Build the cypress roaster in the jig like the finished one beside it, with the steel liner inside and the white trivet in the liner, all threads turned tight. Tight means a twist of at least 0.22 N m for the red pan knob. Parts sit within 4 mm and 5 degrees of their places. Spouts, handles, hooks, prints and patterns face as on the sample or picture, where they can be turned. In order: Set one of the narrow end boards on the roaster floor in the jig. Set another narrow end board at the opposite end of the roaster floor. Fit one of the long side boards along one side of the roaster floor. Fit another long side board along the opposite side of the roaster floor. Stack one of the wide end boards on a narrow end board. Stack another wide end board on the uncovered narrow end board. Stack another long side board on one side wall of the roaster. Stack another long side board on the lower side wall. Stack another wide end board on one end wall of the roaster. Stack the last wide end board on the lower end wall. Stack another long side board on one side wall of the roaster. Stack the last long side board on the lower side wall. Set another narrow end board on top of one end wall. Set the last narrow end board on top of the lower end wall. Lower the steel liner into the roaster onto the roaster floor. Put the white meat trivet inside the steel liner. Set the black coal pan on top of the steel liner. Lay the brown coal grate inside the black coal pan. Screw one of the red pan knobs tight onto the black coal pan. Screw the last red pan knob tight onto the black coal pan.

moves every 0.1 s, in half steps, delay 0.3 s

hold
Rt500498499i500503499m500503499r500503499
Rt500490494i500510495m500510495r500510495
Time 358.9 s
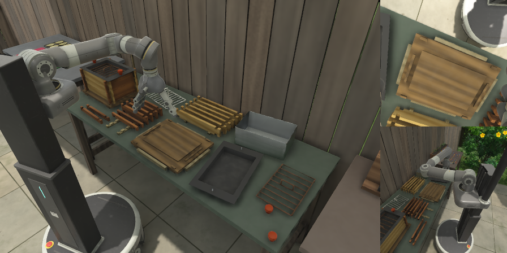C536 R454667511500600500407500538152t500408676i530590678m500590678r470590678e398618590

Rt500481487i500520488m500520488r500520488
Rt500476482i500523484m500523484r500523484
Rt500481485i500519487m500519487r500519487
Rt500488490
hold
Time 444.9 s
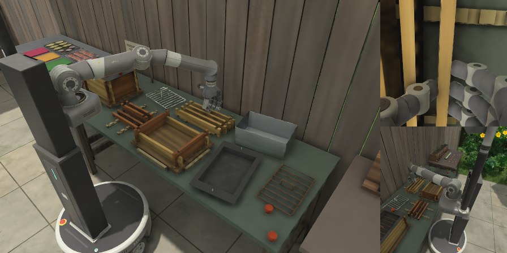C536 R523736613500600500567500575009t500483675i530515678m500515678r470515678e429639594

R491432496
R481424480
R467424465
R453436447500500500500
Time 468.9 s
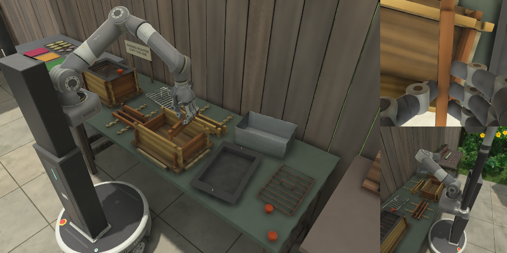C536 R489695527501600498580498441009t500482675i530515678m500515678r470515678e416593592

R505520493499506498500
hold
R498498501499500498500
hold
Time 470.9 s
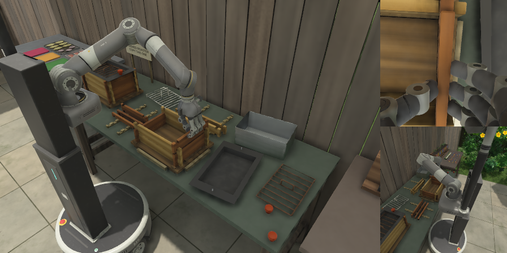C536 R492707523504600497574495433009t500482675i530515678m500515678r470515678e424603590

Rt500526488i500485494
hold
hold
Rt500513494i500492497m500492497r500492497
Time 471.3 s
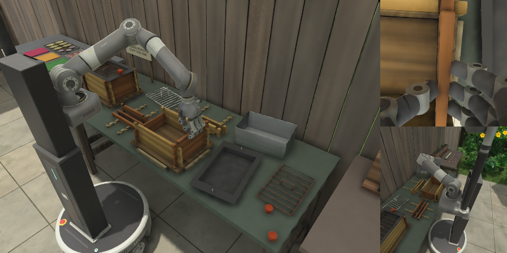C536 R492708523504600497574495433009t500482675i530515678m500515678r470515678e424604590

Rt500500499i500499500m500499500r500499500
Rt500499500i500502500m500501500r500501500
Rt500498500i500503500m500503500r500503500
Rt500498500i500504500m500504500r500504500
R500502500t500497500
Rt500498500i500503500m500503500r500503500
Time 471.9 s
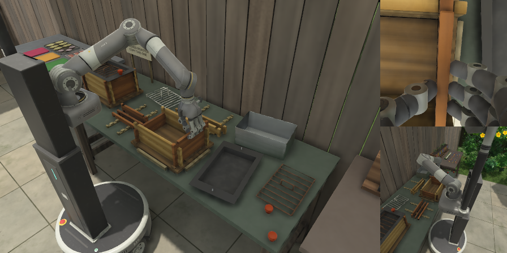C536 R492708523504600497574495433014t500480675i530517678m500517678r470516678e424604590

Rr500503500
Rm500502500
hold
Rt500499500
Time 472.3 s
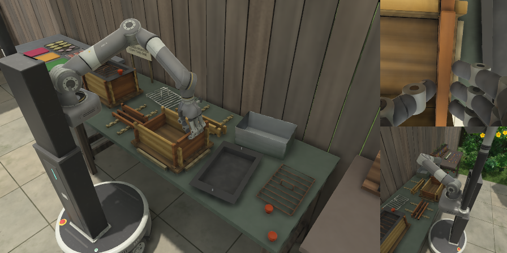C536 R492709523504600497574495433020t500477676i530520678m500520678r470520678e424604590

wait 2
R498480501
R498462501500498500500e487484506
R494460505500490500500
R487472513500482500500
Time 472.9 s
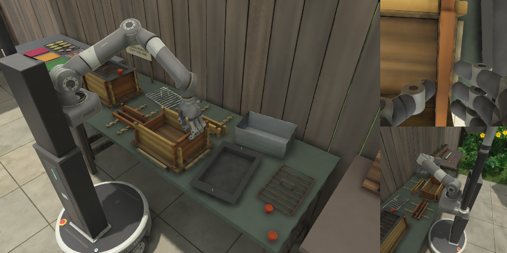C536 R492707523504600497574495433022t500477676i530521678m500521678r470521678e424603590

R471484530500474500500
R452494551499468503500
R438502567499468503500
R430510574501470502500e435468544
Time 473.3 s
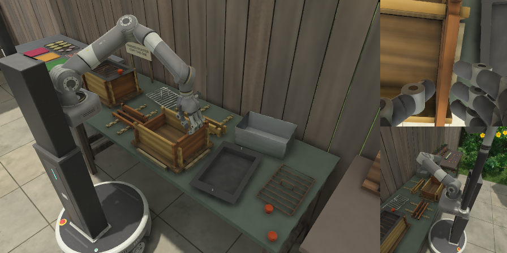C536 R490701525505600497580495441022t500477676i530521678m500521678r470522678e419597592

R428516574501474502500
R429518576499476503500
R429520576499474503500
R429520576501470502500e432478530
